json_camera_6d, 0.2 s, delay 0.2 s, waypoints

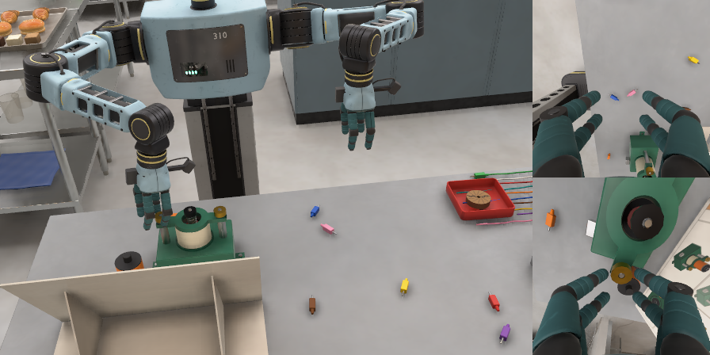R -246 83 1193, -10 86 50, 43 49 -76, 33, tips 18 -24 131, 19 25 131, -19 24 131, -19 -24 131. L 204 -94 1251, 6 82 57, 8 57 -82, 54, tips 19 35 131, 19 -35 131, -19 -35 131, -19 34 131. Base. Camera 885, -6 -82 -57
{"right": {"position": [-0.246, 0.083, 1.193], "rotation": [0.896, -0.145, 0.419, 0.433, 0.492, -0.756], "gripper": 0.033, "thumb": [0.018, -0.024, 0.131], "index": [0.019, 0.025, 0.131], "middle": [-0.019, 0.024, 0.131], "ring": [-0.019, -0.024, 0.131]}, "left": {"position": [0.204, -0.094, 1.251], "rotation": [0.995, -0.094, 0.032, 0.079, 0.567, -0.820], "gripper": 0.054, "thumb": [0.019, 0.035, 0.131], "index": [0.019, -0.035, 0.131], "middle": [-0.019, -0.035, 0.131], "ring": [-0.019, 0.034, 0.131]}, "base": [0.000, 0.000, 0.000]}

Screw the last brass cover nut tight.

{"right": {"position": [-0.245, 0.083, 1.193], "rotation": [0.907, -0.131, 0.401, 0.410, 0.501, -0.763], "gripper": 0.015, "thumb": [0.018, -0.015, 0.129], "index": [0.019, 0.012, 0.128], "middle": [-0.019, 0.010, 0.128], "ring": [-0.019, -0.011, 0.128]}, "left": {"position": [0.204, -0.094, 1.251], "rotation": [0.994, -0.106, 0.033, 0.088, 0.567, -0.819], "gripper": 0.054, "thumb": [0.019, 0.035, 0.131], "index": [0.019, -0.035, 0.131], "middle": [-0.019, -0.035, 0.131], "ring": [-0.019, 0.034, 0.131]}, "base": [0.000, -0.001, 0.000]}
